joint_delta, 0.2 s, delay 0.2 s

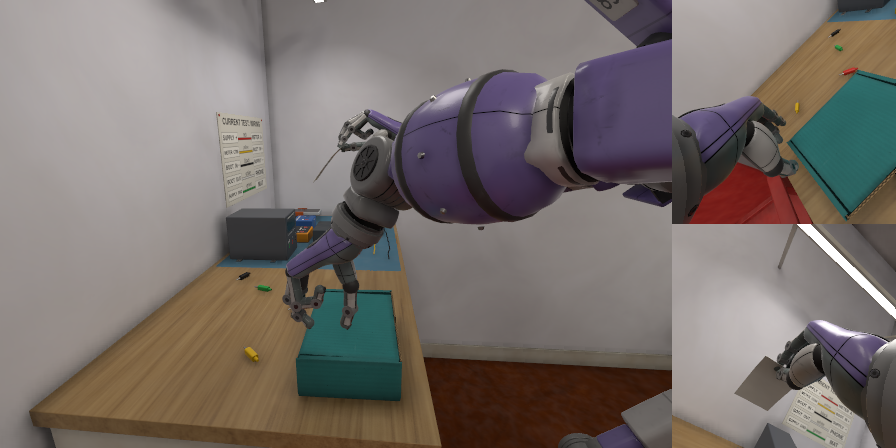R joints 82 56 -33 121 5 -53 58, 643 -244 353, 87 0 -50, 50 2 87, 0, tips 15 42 123, 24 51 125, 6 51 125, -10 43 56. L joints 138 33 -112 88 78 -53 49, 637 104 130, -7 2 -100, -97 22 7, 51, tips 15 -19 124, 24 -99 126, 6 -69 125, -10 -40 66. Torso joints 327. Base. Camera 562 522 375, 13 -96 -25, -99 -13 -2

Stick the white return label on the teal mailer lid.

R432376438487325476523501t502533481i494480488m498480486r500500500 L499500499500499501501492t500496500i501495499m500508500r500500500 T501 B500500500
